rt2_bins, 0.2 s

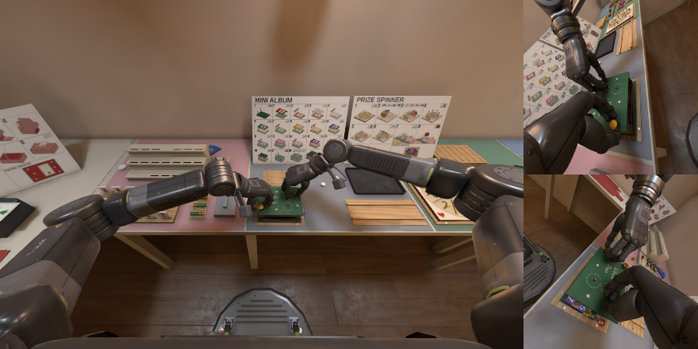R 454 -118 76, 0 -1 -100, 0 100 -1, 8, tips 15 36 125, 24 59 125, 6 59 125, -10 40 66, -22 39 59. L 401 6 78, 0 0 -100, -50 87 0, 26, tips 14 -26 124, 24 -67 125, 6 -68 125, -10 -41 63, -21 -40 57. Base. Head 0 47. Camera 83 -1 603, 66 0 -75, 0 -100 0

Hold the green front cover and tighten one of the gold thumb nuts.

0 128 128 128 128 128 128 229 128 128 128 128 128 128 128 128 128 128 128 128 128 128 128 128 128 128 128 128 128 185 129 128 128 127 128 128 128 129 128 128 128 130 128 128 129 128 128 128 128 128
